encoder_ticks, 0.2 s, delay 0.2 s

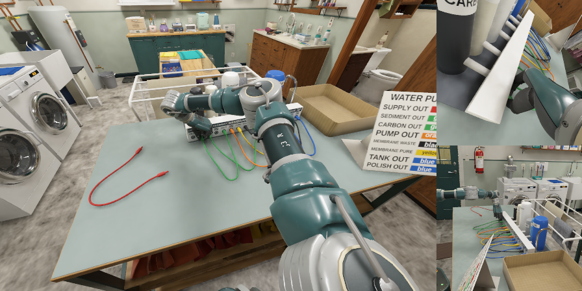R joints 98 36 -115 67 -101 99 -40, 622 -325 898, 7 2 -100, -34 -94 -4, 7, tips 14 34 124, 22 56 124, 9 56 124, -10 43 56, -22 42 51. Torso joints 648. Base. Head -36 43. Camera 120 -52 1375, 59 -43 -68, -59 -81 0
3162,2453,740,2806,900,3172,1595,7,14,34,124,22,56,124,9,56,124,-10,43,56,-22,42,51,648,0,0,2048,1639,2536

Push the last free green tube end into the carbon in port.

3164,2456,740,2818,898,3173,1608,9,14,32,124,22,58,125,9,57,124,-10,43,55,-22,42,50,648,0,0,2048,1640,2536
